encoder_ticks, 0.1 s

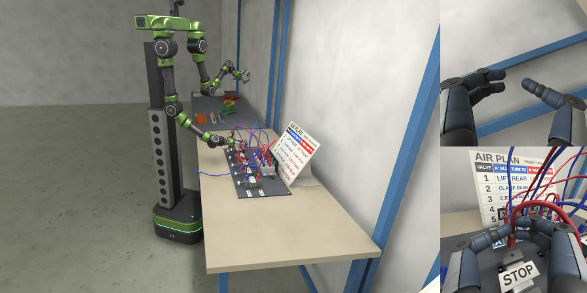R joints -7 -2 61 116 -42 -42, 586 -92 125, 99 9 -8, 10 -99 12, 2, tips 0 -11 130, 12 9 131, -12 7 131. L joints 74 13 115 40 -101 -80, 407 609 462, 97 -18 -16, -7 41 -91, 23, tips 0 21 130, 12 -20 130, -12 -20 131. Torso joints 840. Base. Camera 956 -1629 804, -32 86 -40, 94 35 0
1963,2021,2737,3364,1567,1574,2,0,-11,130,12,9,131,-12,7,131,2891,2195,3353,2506,903,1142,23,0,21,130,12,-20,130,-12,-20,131,840,0,0,2048

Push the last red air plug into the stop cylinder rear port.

1961,2014,2761,3271,1604,1655,1,0,-7,127,12,6,129,-12,4,129,2891,2195,3353,2506,903,1142,24,0,22,129,12,-20,130,-12,-20,131,840,0,0,2048
